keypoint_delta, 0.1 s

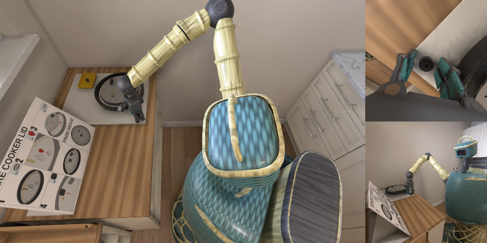R -235 840 592, 0 100 0, -52 0 86, 54. Base. Camera 1672, 1 84 55, 100 -1 0

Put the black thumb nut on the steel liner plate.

R500500500479501535521501467 B500500500
